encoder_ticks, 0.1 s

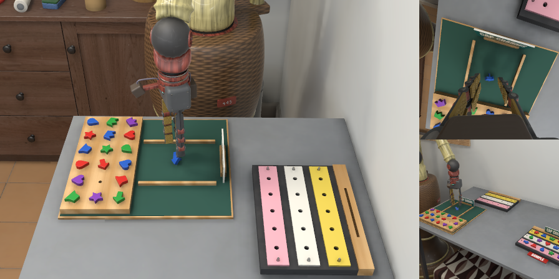R joints 29 11 35 99 1 35 -117, 472 -240 69, -1 1 -100, 100 -4 -1, 45. Torso joints 268. Base. Camera 1393 -511 871, -72 28 -64, 35 94 1
2377,2170,2450,3176,2057,2448,715,45,268,0,0,2048

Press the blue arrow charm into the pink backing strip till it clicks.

2412,2206,2435,3141,2145,2519,621,36,268,0,0,2048
